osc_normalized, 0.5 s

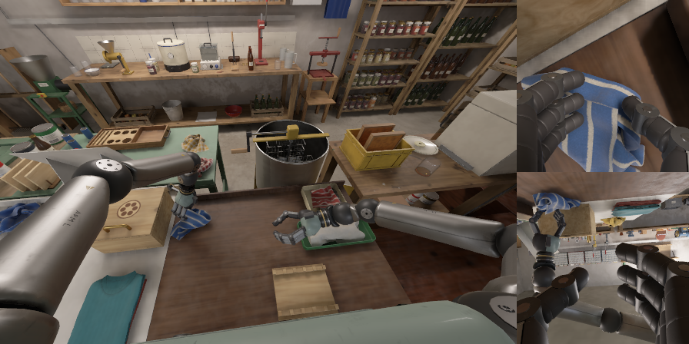R 403 -112 182, 0 96 -29, -100 0 0, 27, tips 0 -23 145, 23 21 146, 0 22 147, -23 21 147. L 603 290 48, -9 31 -95, 85 -48 -23, 36, tips 0 28 145, 23 -26 147, 0 -26 147, -23 -26 147. Base. Camera 135 -10 777, 68 -7 -73, -11 -99 0

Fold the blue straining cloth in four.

[0.000, 0.000, 0.000, 0.000, 0.000, 0.000, 0.57, 0.000, 0.000, 0.000, 0.000, 0.000, 0.000, 0.000, 0.000, 0.000, 0.000, 0.000, 0.000, -0.063, -0.019, 0.004, 0.000, 0.000, 0.000, 0.43, 0.000, 0.000, 0.000, 0.000, 0.000, 0.000, 0.000, 0.000, 0.000, 0.000, 0.000, 0.000, 0.000, 0.000, 0.000]
